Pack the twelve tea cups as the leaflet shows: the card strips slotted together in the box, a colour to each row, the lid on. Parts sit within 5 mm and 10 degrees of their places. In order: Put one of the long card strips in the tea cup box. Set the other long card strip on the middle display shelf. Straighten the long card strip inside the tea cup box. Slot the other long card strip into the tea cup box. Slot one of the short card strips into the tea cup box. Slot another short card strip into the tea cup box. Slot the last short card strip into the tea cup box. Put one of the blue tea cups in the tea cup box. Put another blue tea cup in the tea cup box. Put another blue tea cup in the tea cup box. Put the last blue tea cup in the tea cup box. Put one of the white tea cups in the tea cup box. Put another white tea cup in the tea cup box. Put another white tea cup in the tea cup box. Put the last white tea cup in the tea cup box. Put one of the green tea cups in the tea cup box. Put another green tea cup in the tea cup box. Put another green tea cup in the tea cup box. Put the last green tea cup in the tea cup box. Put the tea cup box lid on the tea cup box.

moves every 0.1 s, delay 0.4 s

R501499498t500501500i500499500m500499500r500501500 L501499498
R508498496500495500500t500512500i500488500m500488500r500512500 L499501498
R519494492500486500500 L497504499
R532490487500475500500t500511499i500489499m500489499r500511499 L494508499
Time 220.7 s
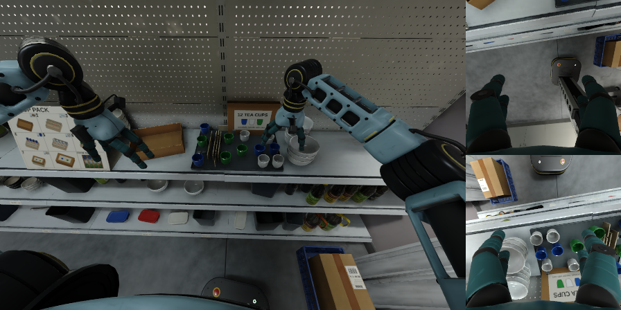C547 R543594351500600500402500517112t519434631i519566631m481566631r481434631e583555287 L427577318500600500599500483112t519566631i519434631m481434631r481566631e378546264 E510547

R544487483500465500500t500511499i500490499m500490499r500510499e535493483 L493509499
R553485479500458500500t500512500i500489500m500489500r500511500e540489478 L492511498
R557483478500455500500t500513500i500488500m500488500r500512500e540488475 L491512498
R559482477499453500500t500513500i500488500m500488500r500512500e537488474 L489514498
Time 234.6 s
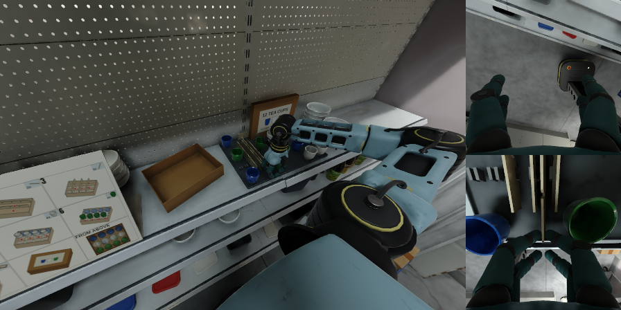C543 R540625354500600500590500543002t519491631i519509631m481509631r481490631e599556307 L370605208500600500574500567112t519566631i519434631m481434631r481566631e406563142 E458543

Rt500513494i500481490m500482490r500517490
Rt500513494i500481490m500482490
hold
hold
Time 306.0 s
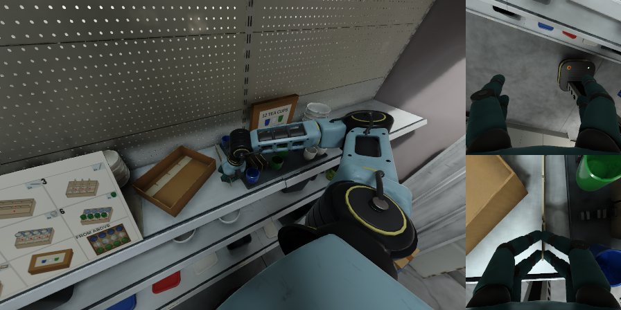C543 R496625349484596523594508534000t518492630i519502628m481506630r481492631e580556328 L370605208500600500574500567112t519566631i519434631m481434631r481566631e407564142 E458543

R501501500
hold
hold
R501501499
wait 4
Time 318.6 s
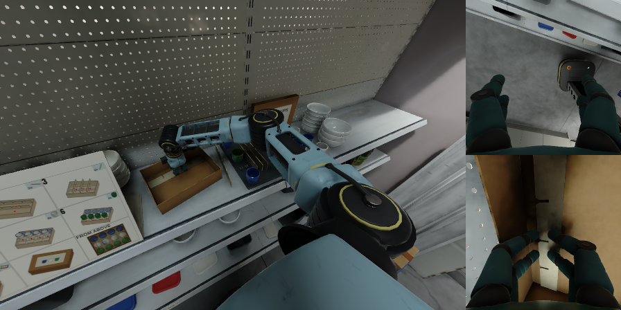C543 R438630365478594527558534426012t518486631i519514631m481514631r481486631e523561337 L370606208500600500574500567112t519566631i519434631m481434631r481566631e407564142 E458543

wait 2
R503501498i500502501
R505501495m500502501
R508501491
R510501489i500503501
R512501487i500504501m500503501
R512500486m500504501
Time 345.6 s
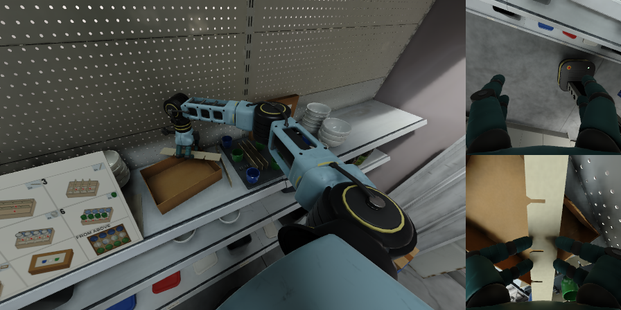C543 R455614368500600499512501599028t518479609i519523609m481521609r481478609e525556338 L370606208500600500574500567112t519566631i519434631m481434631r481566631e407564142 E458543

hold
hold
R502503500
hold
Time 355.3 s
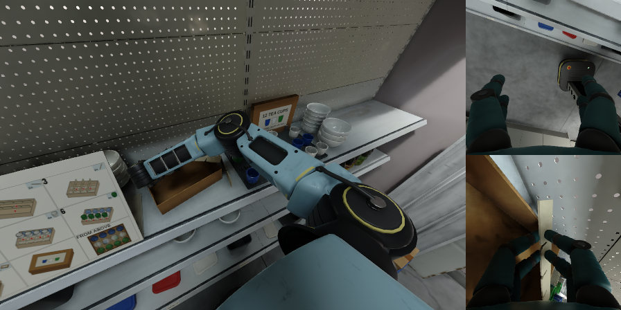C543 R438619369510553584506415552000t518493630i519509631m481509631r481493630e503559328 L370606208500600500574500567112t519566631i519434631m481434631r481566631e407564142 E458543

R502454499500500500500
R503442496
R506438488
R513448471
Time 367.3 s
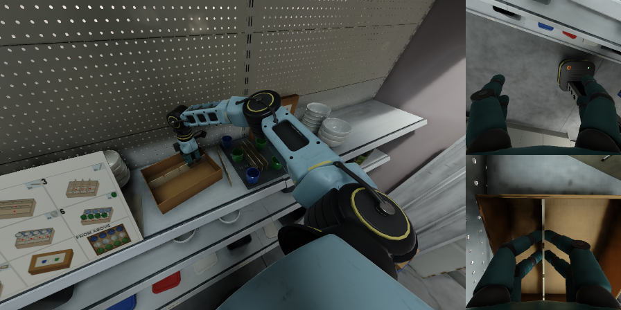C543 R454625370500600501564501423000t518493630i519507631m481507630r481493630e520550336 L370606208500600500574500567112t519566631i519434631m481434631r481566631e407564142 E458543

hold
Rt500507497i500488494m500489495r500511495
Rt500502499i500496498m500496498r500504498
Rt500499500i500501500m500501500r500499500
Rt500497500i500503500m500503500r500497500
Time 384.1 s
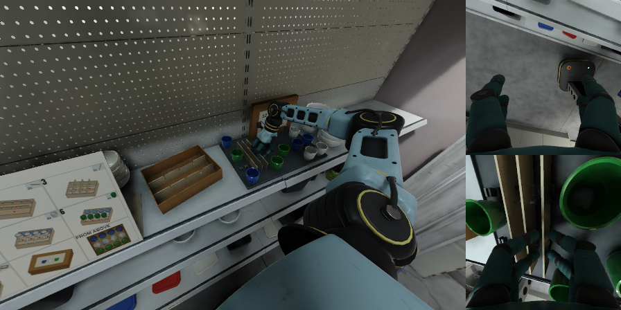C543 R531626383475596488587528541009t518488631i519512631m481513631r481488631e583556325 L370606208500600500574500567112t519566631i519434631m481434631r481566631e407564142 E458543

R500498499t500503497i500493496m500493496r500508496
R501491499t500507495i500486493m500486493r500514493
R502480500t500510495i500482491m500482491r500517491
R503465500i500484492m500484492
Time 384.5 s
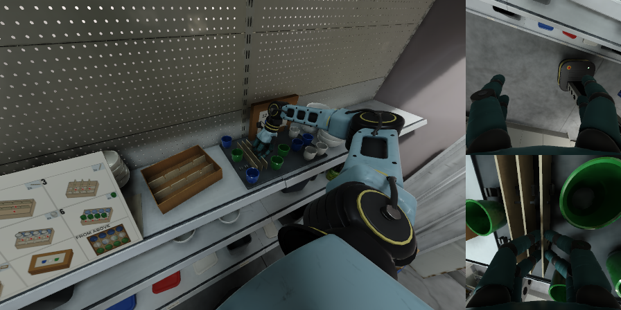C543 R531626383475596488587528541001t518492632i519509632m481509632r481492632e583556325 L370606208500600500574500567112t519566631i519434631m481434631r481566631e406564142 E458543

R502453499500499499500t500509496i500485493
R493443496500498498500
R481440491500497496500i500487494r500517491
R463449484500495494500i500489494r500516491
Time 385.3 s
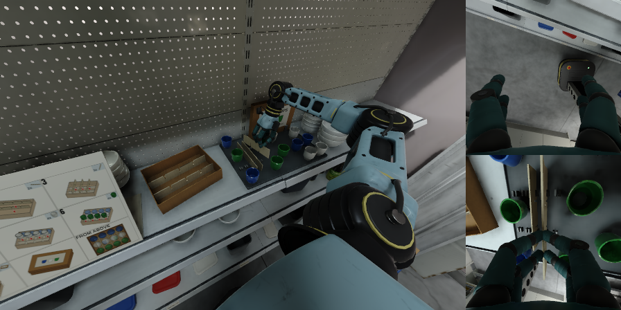C543 R528605382477597488586526543000t518495630i519504630m481507631r481493631e584554324 L370606208500600500574500567112t519566631i519434631m481434631r481566631e406564142 E458543

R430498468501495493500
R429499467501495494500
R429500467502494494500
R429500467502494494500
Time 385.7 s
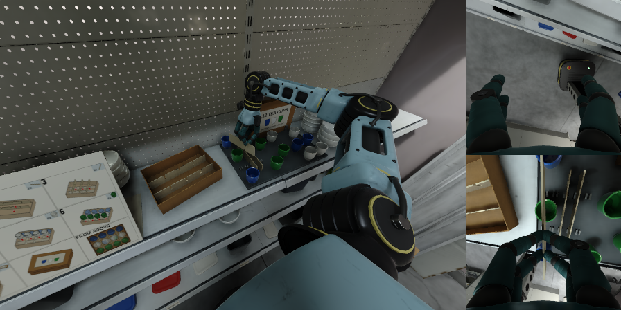C543 R512599375485598488585519548000t518495630i519504629m481507631r481494631e576549329 L370606208500600500574500567112t519566631i519434631m481434631r481566631e407564142 E458543

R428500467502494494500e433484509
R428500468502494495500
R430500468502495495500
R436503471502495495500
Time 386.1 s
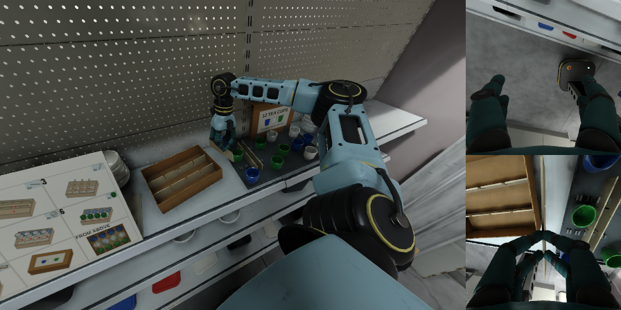C543 R487598364495599489583510554000t518494630i519505629m481507631r481494631e561543336 L370605208500600500574500567112t519566631i519434631m481434631r481566631e407564142 E458543

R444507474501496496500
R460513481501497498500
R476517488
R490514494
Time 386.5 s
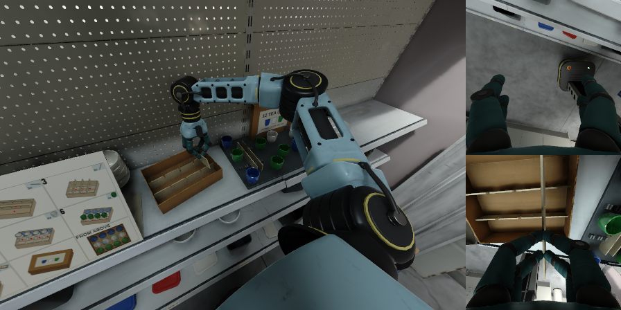C543 R465598354503600491580503559000t518495630i519505629m481507631r481494631e540538338 L370606208500600500574500567112t519566631i519434631m481434631r481566631e407564142 E458543

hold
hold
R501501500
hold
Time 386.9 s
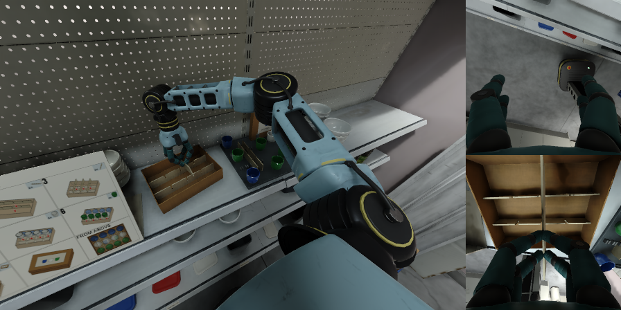C543 R453602349506599492579500562000t518495630i519504629m481507631r481494631e525539336 L370606208500600500574500567112t519566631i519434631m481434631r481566631e408564142 E458543

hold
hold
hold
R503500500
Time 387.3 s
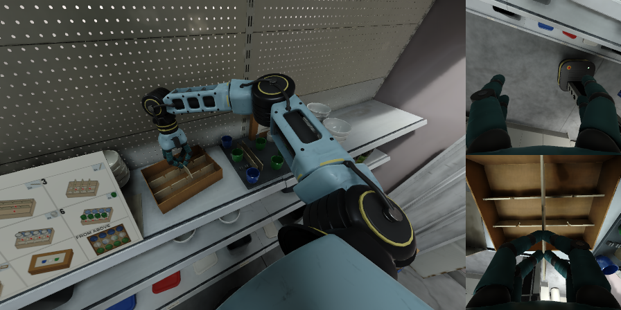C543 R452603348506600492578500562000t518494630i519504629m481507631r481494631e523540336 L370606208500600500574500567112t519566631i519434631m481434631r481566631e407564142 E458543

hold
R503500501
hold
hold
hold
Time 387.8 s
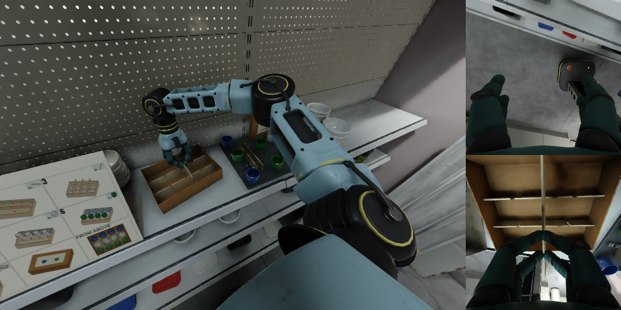C543 R452604348506600492578500562000t518494630i519504629m481507631r481494631e523540336 L370606208500600500574500567112t519566631i519434631m481434631r481566631e407564142 E458543

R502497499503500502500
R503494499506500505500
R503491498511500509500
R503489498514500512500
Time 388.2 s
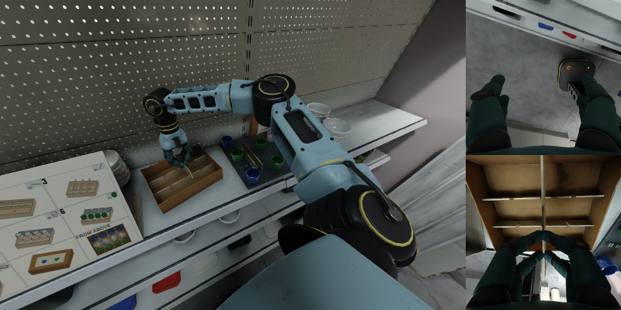C543 R452604349506600492579500562000t518494630i519504629m481507631r481494631e524540336 L370606208500600500574500567112t519566631i519434631m481434631r481566631e407564142 E458543

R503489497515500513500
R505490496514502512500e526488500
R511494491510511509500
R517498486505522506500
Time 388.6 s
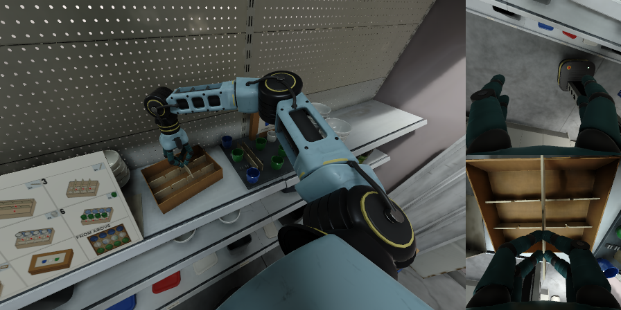C543 R452602349500600500578500562000t518494630i519504629m481507631r481494631e527539336 L370606208500600500574500567112t519566631i519434631m481434631r481566631e407564142 E458543

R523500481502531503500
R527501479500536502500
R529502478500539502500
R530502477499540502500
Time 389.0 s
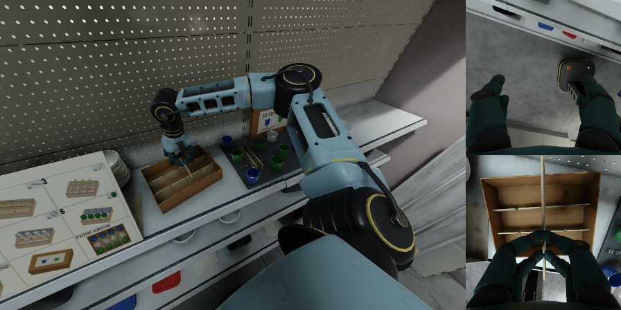C543 R453599347488598515582501557000t518494630i519504629m481507631r481494631e535535337 L370606208500600500574500567112t519566631i519434631m481434631r481566631e407564142 E458543

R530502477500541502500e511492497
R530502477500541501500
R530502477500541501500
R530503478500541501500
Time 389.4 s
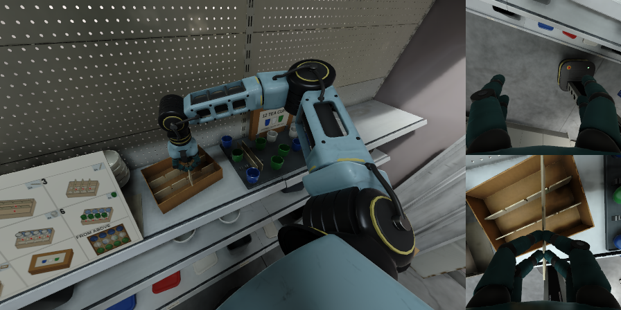C543 R461600341492598520597504522000t518494630i519504629m481507631r481494631e541533336 L370606208500600500574500567112t519566631i519434631m481434631r481566631e407564142 E458543

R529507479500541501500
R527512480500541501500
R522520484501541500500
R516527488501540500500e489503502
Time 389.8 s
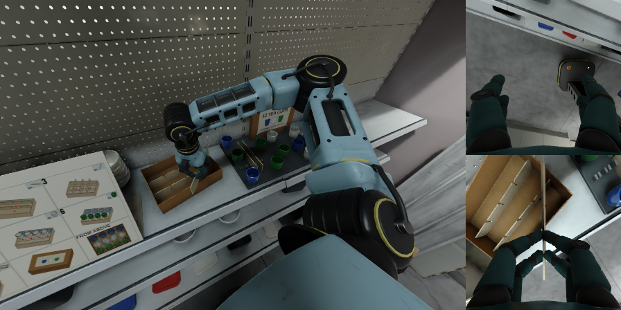C543 R471601334499598522597506478000t518494630i519504629m481507631r481494631e545531336 L370606208500600500574500567112t519566631i519434631m481434631r481566631e407564142 E458543

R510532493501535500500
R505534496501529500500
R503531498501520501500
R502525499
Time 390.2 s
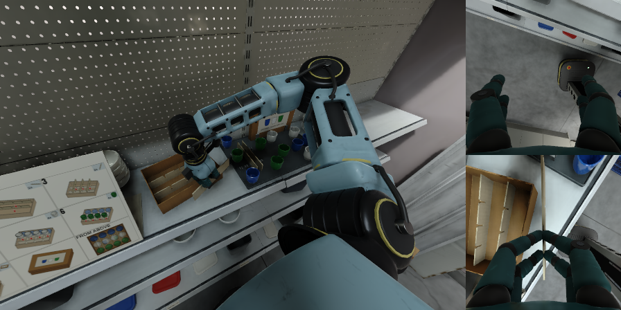C543 R478605328507597521578508438000t518494630i519504629m481507631r481494631e546532336 L370606208500600500574500567112t519566631i519434631m481434631r481566631e407564142 E458543

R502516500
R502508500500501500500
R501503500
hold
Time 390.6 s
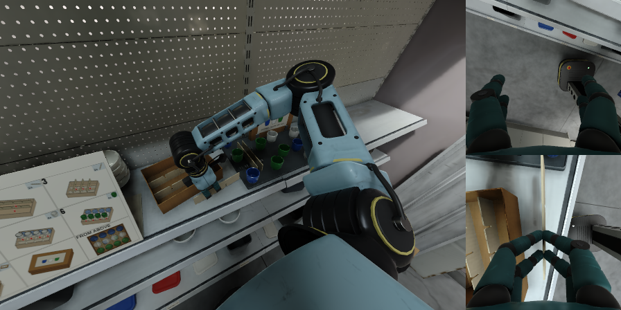C543 R480615327513597519556509418000t518494630i519504629m481507631r481494631e542534337 L370606208500600500574500567112t519566631i519434631m481434631r481566631e407564142 E458543

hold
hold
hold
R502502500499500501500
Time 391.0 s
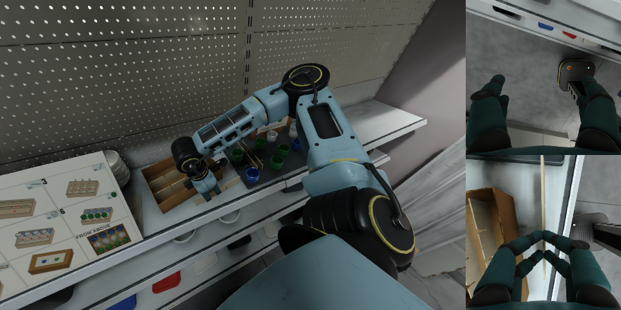C543 R480618327514597519554509417000t518494630i519504629m481507631r481494631e540536337 L370606208500600500574500567112t519566631i519434631m481434631r481566631e407564142 E458543

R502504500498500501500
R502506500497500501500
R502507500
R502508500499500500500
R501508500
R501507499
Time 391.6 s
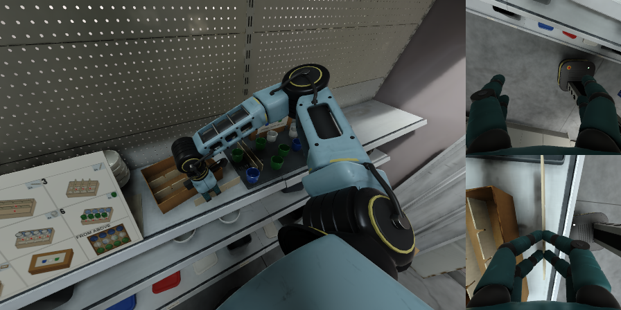C543 R480619327513597518554508417000t518494630i519504629m481507631r481494631e541536337 L370606208500600500574500567112t519566631i519434631m481434631r481566631e407564142 E458543

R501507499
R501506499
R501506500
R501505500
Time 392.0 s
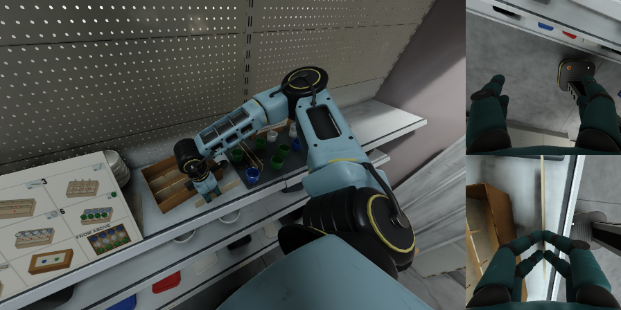C543 R480621327513598516554507416000t518494630i519504629m481507631r481494631e541537338 L370606208500600500574500567112t519566631i519434631m481434631r481566631e407564142 E458543

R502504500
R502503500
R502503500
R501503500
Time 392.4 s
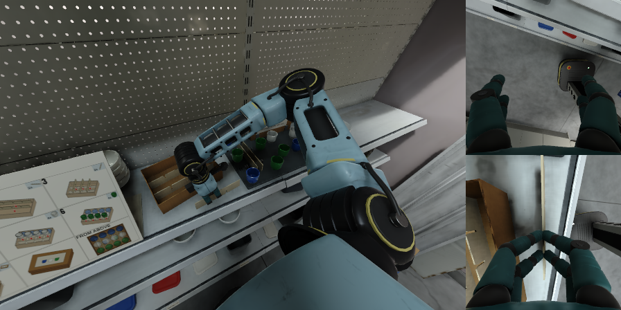C543 R480623327513598517555507416000t518494630i519504629m481507631r481494631e540538338 L370606208500600500574500567112t519566631i519434631m481434631r481566631e407564142 E458543

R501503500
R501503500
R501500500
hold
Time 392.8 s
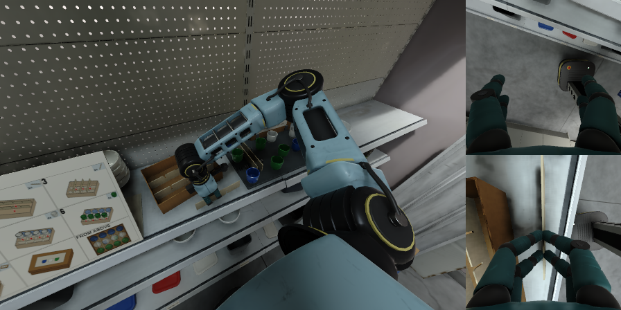C543 R480625327513598517554507416000t518495630i519504629m481507631r481494631e540539338 L370606208500600500574500567112t519566631i519434631m481434631r481566631e407564142 E458543

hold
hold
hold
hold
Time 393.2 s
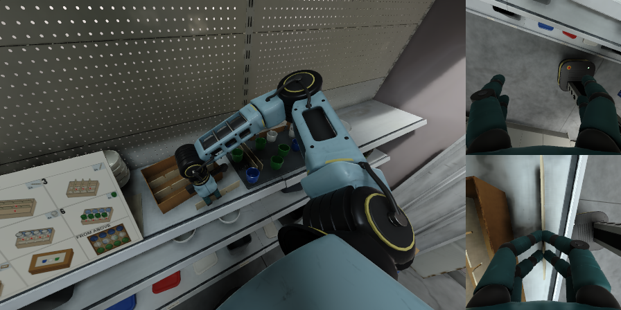C543 R480625327513598517554507416000t518495630i519503628m481507630r481494631e539539338 L370606208500600500574500567112t519566631i519434631m481434631r481566631e407564142 E458543

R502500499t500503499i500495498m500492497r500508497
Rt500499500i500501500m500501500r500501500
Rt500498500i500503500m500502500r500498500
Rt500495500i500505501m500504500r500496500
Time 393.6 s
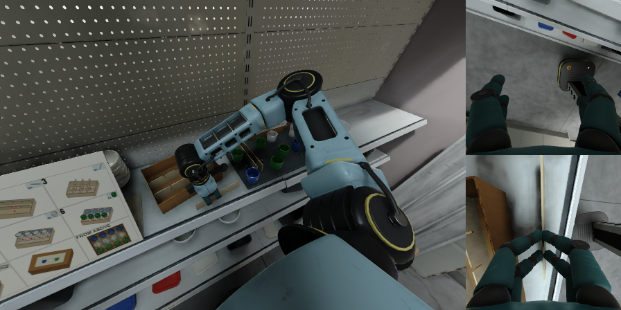C543 R480625327513598517554507416000t518495630i519503628m481507631r481493631e539539338 L370606208500600500574500567112t519566631i519434631m481434631r481566631e407564142 E458543

Rt500497500i500503500
Rt500498500i500502500r500496500
Rt500498501i500503501
Ri500504502m500501500
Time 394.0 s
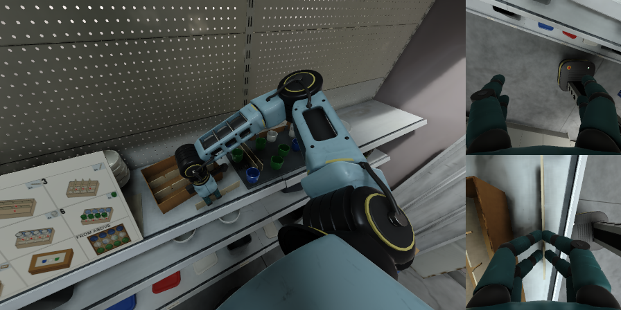C543 R480625327513598517554507416000t518493630i519504629m481509631r481493632e539539338 L370606208500600500574500567112t519566631i519434631m481434631r481566631e407564142 E458543

Ri500504502
Rt500499500i500503501m500501500
R501500501498500502500
R502502501493499506500
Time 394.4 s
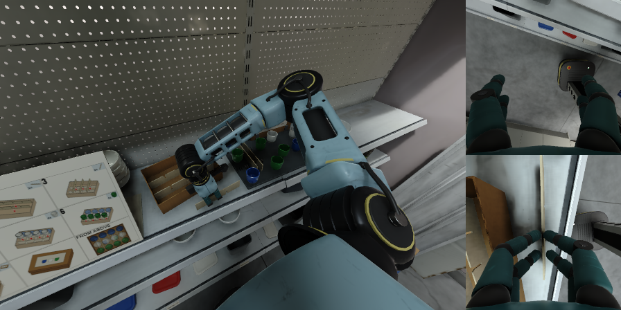C543 R480625327513598517554507416004t518489631i519509629m481512631r481488631e539539338 L370606208500600500574500567112t519566631i519434631m481434631r481566631e407564142 E458543

R502504502489499509500i500501500
R503506502486499511500
R503505502487499510500
R502503501
hold
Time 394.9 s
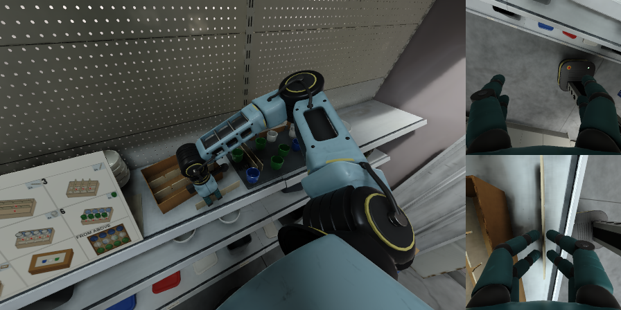C543 R480625327511598515554506416009t518487631i519512631m481513631r481487632e541539338 L370606208500600500574500567112t519566631i519434631m481434631r481566631e407564142 E458543

hold
hold
hold
hold
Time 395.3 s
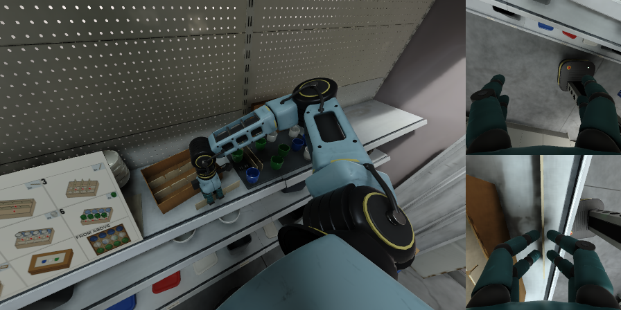C543 R480627327502600502555501417009t518487631i519513631m481513631r481487632e550543338 L370606208500600500574500567112t519566631i519434631m481434631r481566631e407564142 E458543

hold
Rt500505500i500496500m500495500r500506499
hold
Rt500505500i500496500m500495500r500506500
Rt500505500i500496500m500495500r500505500
Rt500501500i500498500m500500499r500499500
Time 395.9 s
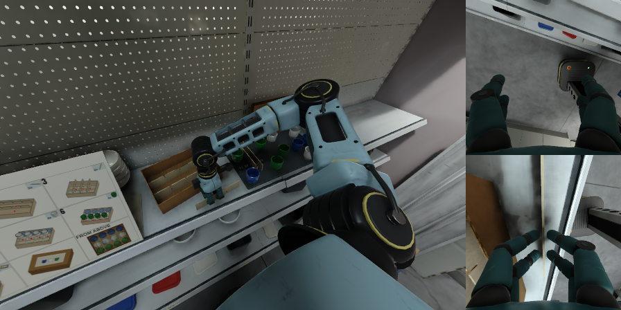C543 R480627327500600500555500417009t518487631i519513631m481513631r481487632e550544338 L370606208500600500574500567112t519566631i519434631m481434631r481566631e407564142 E458543

Rt500503498i500494497m500493497r500506497
Rt500507496i500488494m500487494r500512494
Rt500510495i500484492m500483492r500516492
Ri500486493r500516492
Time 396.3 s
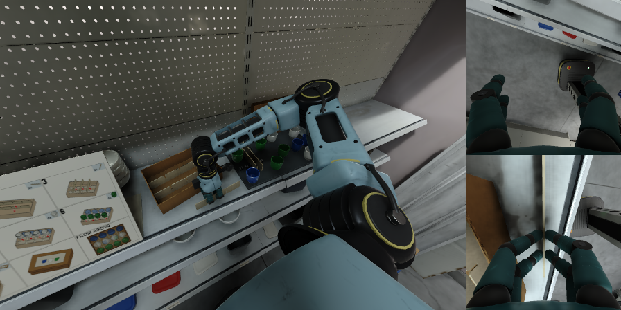C543 R480627327500600500555500417001t518492631i519510631m481509631r481492631e550543338 L370606208500600500574500567112t519566631i519434631m481434631r481566631e407564142 E458543

Rm500485492
R501499500
R501491500
R501481500
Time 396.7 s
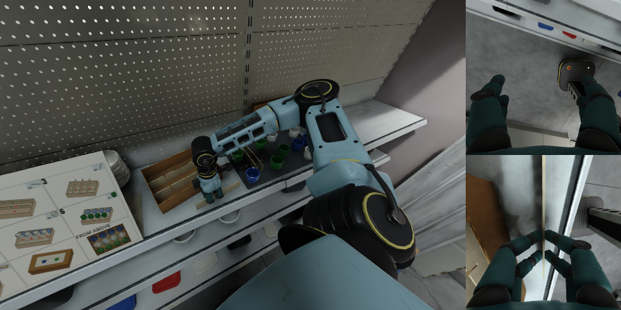C543 R480627327500600500555500417000t518494630i519508630m481507631r481493631e550544338 L370606208500600500574500567112t519566631i519434631m481434631r481566631e407564142 E458543

R501468499
R501458500500499500500
R500454501500491500500
R498456503499481501500e505485495
R494461505498472501500e502488497
R490467508498466501500e496489498
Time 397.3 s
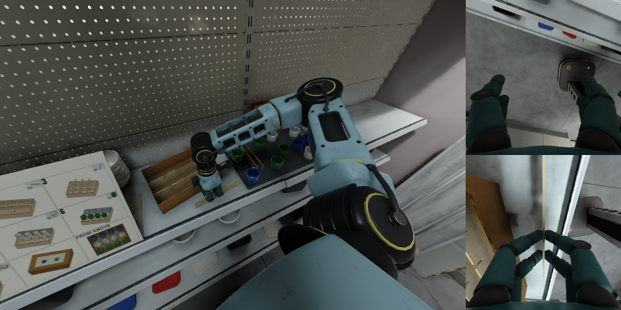C543 R480624327500600500555500417000t518494630i519508630m481507631r481493631e552542338 L370606208500600500574500567112t519566631i519434631m481434631r481566631e407564142 E458543

R486472512498463501500
R483477514498461501500
R480483516498460501500
R477488518498460501500
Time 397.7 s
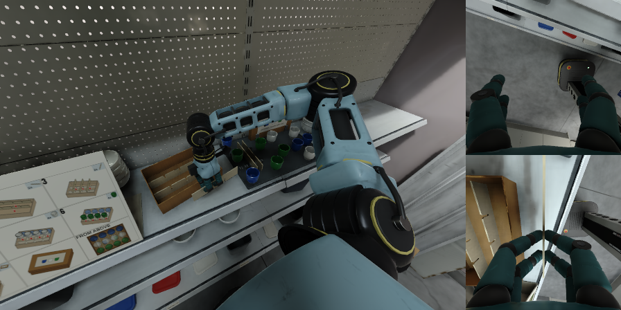C543 R479609328499600499568500426000t518494630i519508630m481507631r481493631e554538337 L370606208500600500574500567112t519566631i519434631m481434631r481566631e407564142 E458543

R476492519498460501500
R475496519498461501500
R475498519498461501500
R475499519498461501500
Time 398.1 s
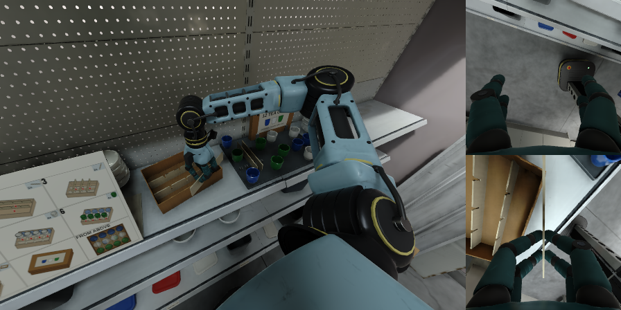C543 R474601332499600496591499460000t518494630i519508630m481507631r481493631e550536337 L370606208500600500574500567112t519566631i519434631m481434631r481566631e407564142 E458543

R475501520498460501500
R475502520499460500500e465504498
R475504519499462500500e464506497
R476507518499465500500e464505495
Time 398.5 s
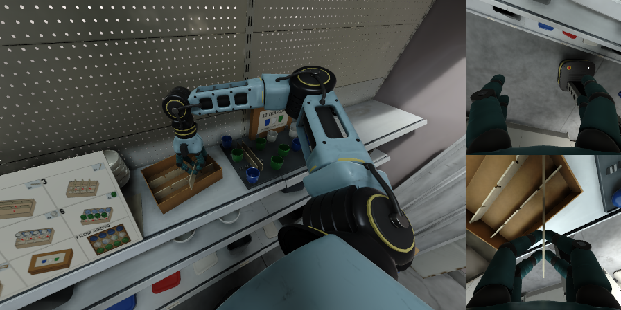C543 R466599338501600493600499502000t518494630i519508630m481507631r481493631e542537337 L370606208500600500574500567112t519566631i519434631m481434631r481566631e407564142 E458543

R481512514499475500500e471509496
R488516509e481508497
R495513505e490507499
R499508502501498501500
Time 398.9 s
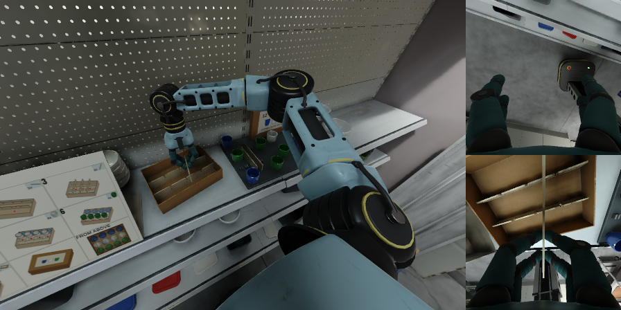C543 R458599344504600492590500543000t518494630i519508630m481507631r481493631e531539337 L370606208500600500574500567112t519566631i519434631m481434631r481566631e407564142 E458543

R501503501
hold
hold
R501503500501498500500
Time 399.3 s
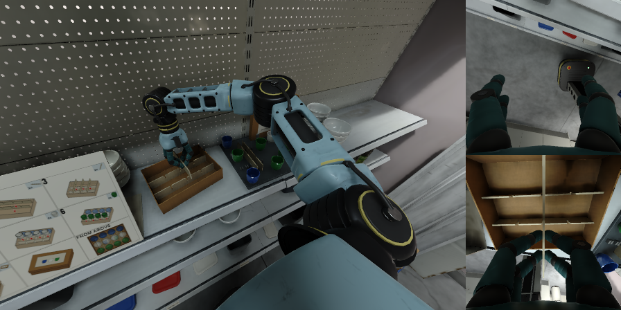C543 R453604348507599492579500562000t518494630i519508630m481507631r481493631e524541336 L370606208500600500574500567112t519566631i519434631m481434631r481566631e407564142 E458543

R500505499501497500500
R500507499
R500508499
R501511500
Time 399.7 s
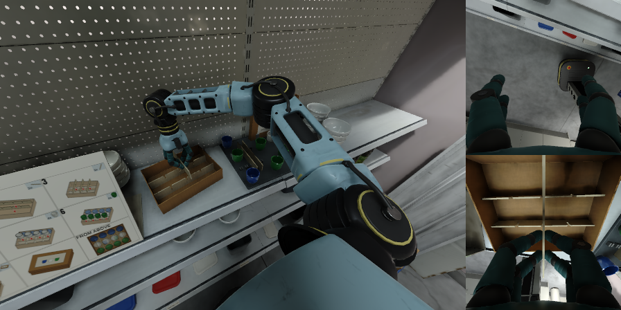C543 R452604348506600492578500562000t518494630i519508630m481507631r481493631e524541336 L370606208500600500574500567112t519566631i519434631m481434631r481566631e407564142 E458543

R501513500
R501512501
R501510501
R500507503
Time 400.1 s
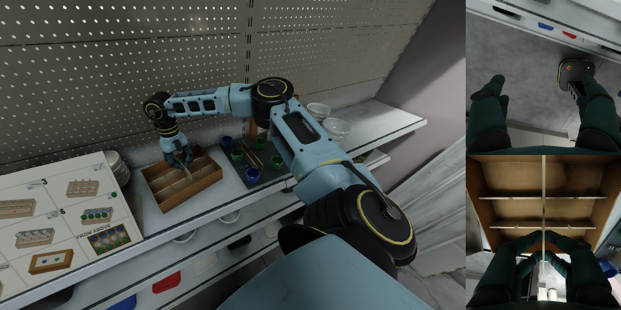C543 R452606348506600493577499564000t518494630i519508630m481507631r481493631e523542336 L370606208500600500574500567112t519566631i519434631m481434631r481566631e407564142 E458543

R498505504
R498504503m500486493r500516491
R500504502501500501500
R502505500503500503500
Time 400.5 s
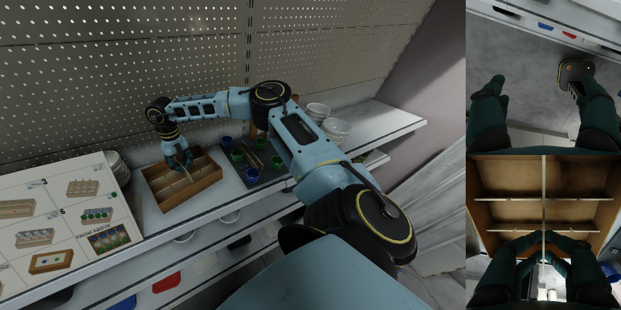C543 R451610349506600493577500564000t518494630i519508630m481507631r481493631e522544336 L370606208500600500574500567112t519566631i519434631m481434631r481566631e407564142 E458543

R503507498505500504500
R504510497505500505500
R504512497505500504500
R503515497503500503500
